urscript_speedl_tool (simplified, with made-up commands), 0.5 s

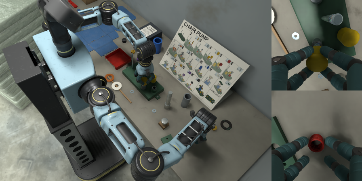R 266 948 355, 0 100 1, 99 0 14, 26, tips 19 -21 131, 19 21 131, -19 20 131, -19 -21 131. L 46 887 659, 0 100 0, 96 0 29, 8, tips 19 12 129, 19 -12 130, -19 -12 130, -19 13 130. Base. Camera 999, 0 83 55, 100 0 0

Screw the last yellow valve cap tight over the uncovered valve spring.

right: speedl(in_tool([0.003, 0.001, 0.000, 0.00, 0.00, 0.00]), a=5)
right: rq_move(196)
right: set_thumb([0.000, 0.000, 0.000])
right: set_index([0.000, 0.000, 0.000])
right: set_middle([0.000, 0.000, 0.000])
right: set_ring([0.000, 0.000, 0.000])
left: speedl(in_tool([0.003, 0.000, 0.002, 0.00, 0.00, 0.00]), a=5)
left: rq_move(255)
left: set_thumb([0.000, 0.000, 0.000])
left: set_index([0.000, 0.000, 0.000])
left: set_middle([0.000, 0.000, 0.000])
left: set_ring([0.000, 0.000, 0.000])
set_base([0.000, 0.000, 0.000])
